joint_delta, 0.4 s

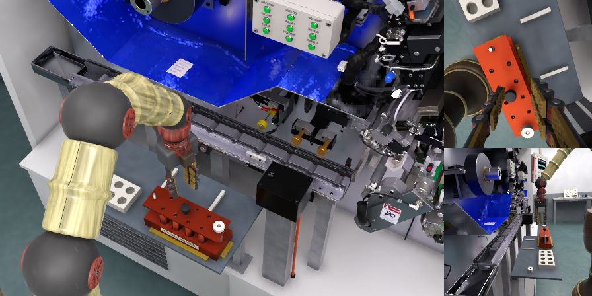R joints -32 13 35 93 -1 39 125, 490 290 172, 0 -1 -100, 100 -4 0, 42. Torso joints 260. Base. Camera -29 -457 1428, 42 47 -78, 73 -68 -2

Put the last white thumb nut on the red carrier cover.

R404571464411509554230500 B500500500
